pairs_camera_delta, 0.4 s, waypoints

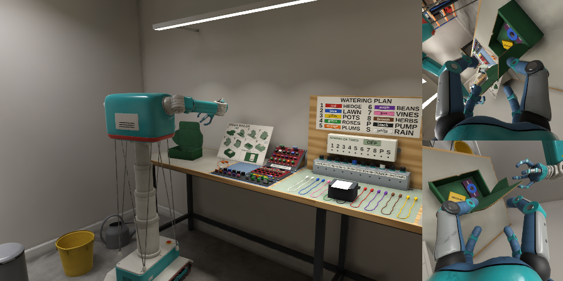R -74 -162 2404, -76 57 32, 17 -30 94, 68, tips 0 -41 123, 40 0 123, 0 40 123, -40 0 123. L -342 -116 2525, 51 65 -57, -46 76 45, 67, tips 0 40 123, 40 0 123, 0 -40 123, -40 0 123. Base. Camera 1454, -2 -98 -20

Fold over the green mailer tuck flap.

R: position x=-17 y=+21 z=+18 rotation rx=-1.8 ry=+0.9 rz=+0.4 grip=+1 thumb thumb_x=+0 thumb_y=+0 thumb_z=+0 index index_x=+0 index_y=+0 index_z=+0 middle middle_x=+0 middle_y=+0 middle_z=+0 ring ring_x=+0 ring_y=+0 ring_z=+0 | L: position x=+0 y=+0 z=+0 grip=+1 thumb thumb_x=+0 thumb_y=+0 thumb_z=+0 index index_x=+0 index_y=+0 index_z=+0 middle middle_x=+0 middle_y=+0 middle_z=+0 ring ring_x=+0 ring_y=+0 ring_z=+0
